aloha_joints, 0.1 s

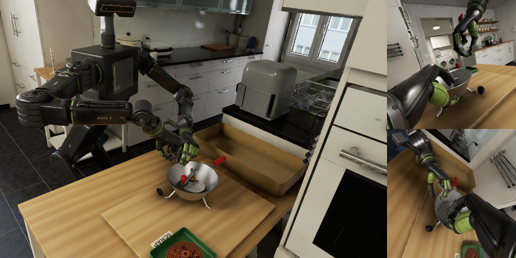R joints 88 73 -89 105 102 -55 -21, 467 -294 1005, -2 0 -100, 65 76 -1, 0, tips 15 44 120, 23 57 123, 5 58 122, -10 42 56, -22 42 51. L joints 56 15 -84 84 12 -8 72, 485 -188 927, 6 -71 -70, -63 51 -59, 29, tips 15 -25 124, 23 -69 125, 6 -70 125, -10 -40 66, -21 -39 60. Torso joints 451. Base. Camera 766 -1016 1527, -25 86 -45, 94 33 10
[0.986, 0.258, -1.472, 1.474, 0.203, -0.137, 1.262, 0.31, 0.015, -0.025, 0.124, 0.023, -0.069, 0.125, 0.006, -0.070, 0.125, -0.010, -0.040, 0.066, -0.021, -0.039, 0.060, 1.537, 1.276, -1.548, 1.831, 1.783, -0.967, -0.373, 0.00, 0.015, 0.044, 0.120, 0.023, 0.057, 0.123, 0.005, 0.058, 0.122, -0.010, 0.042, 0.056, -0.022, 0.042, 0.051, 0.451, 0.000, 0.000, 0.000]

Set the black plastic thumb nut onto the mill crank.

[0.990, 0.260, -1.472, 1.482, 0.206, -0.145, 1.264, 0.31, 0.015, -0.025, 0.124, 0.023, -0.069, 0.125, 0.006, -0.070, 0.125, -0.010, -0.040, 0.067, -0.021, -0.039, 0.060, 1.536, 1.116, -1.537, 1.587, 2.007, -1.114, -0.814, 0.00, 0.017, 0.049, 0.118, 0.022, 0.053, 0.122, 0.005, 0.054, 0.122, -0.010, 0.043, 0.056, -0.021, 0.042, 0.051, 0.448, 0.000, 0.000, 0.000]
